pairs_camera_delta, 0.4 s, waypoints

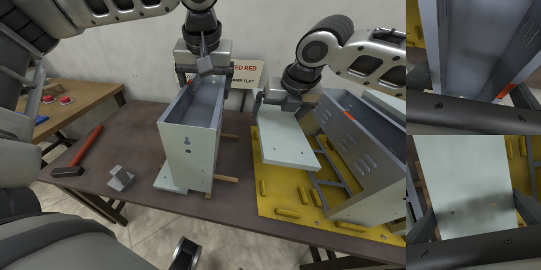R 216 -57 411, 7 48 88, 98 13 -15, 108. L 7 -117 365, 6 47 88, -98 -13 14, 100. Base. Camera 422, 0 -74 -67

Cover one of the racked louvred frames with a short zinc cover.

R: position x=+73 y=-48 z=-42 rotation rx=+0.1 ry=+0.2 rz=+0.0 grip=-10 | L: position x=+102 y=+12 z=-7 rotation rx=+0.2 ry=+0.3 rz=+0.1 grip=-10
